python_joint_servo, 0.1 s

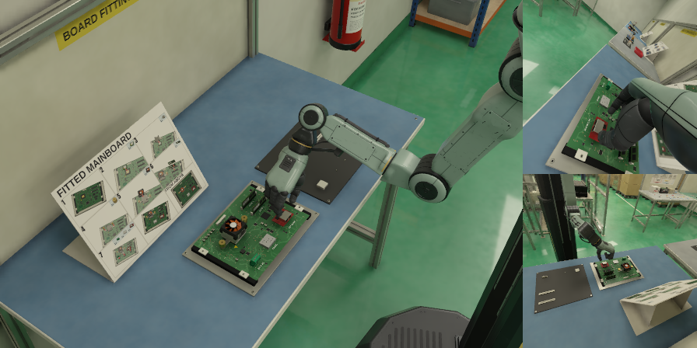R joints 21 13 92 38 -96 -76, 565 -51 87, 3 0 -100, 48 88 1, 26, tips 19 25 148, 19 88 150, 8 53 88, -13 48 79. Torso joints 792. Camera 454 1084 1387, 11 -69 -72, -99 -16 1
arm.servo_j([0.368, 0.224, 1.614, 0.655, -1.680, -1.321])
arm.gripper.move(0.026)
arm.move_thumb(0.019, 0.025, 0.148)
arm.move_index(0.019, 0.088, 0.150)
arm.move_middle(0.008, 0.053, 0.088)
arm.move_ring(-0.013, 0.048, 0.079)
torso.move(0.792)

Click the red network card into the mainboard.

arm.servo_j([0.392, 0.110, 1.841, 0.673, -1.635, -1.276])
arm.move_middle(0.008, 0.053, 0.090)
arm.move_ring(-0.013, 0.048, 0.080)
